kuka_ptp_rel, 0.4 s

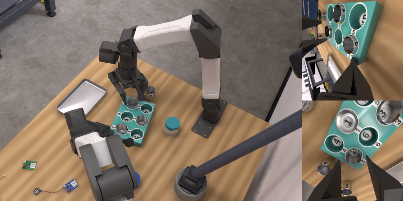R joints 20 13 104 64 89 51, 321 -164 58, -3 0 -100, 51 86 -1, 61. L joints 35 13 128 -1 60 59, 317 -20 38, 18 -72 -67, -15 65 -75, 0. Camera -50 519 1064, 25 -56 -79, -86 -50 9

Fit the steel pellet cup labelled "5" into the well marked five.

R: PTP_REL {A1 -9.05, A2 2.66, A3 -10.81, A4 6.56, A5 0.23, A6 -9.07}
R: GRIP(60.5)
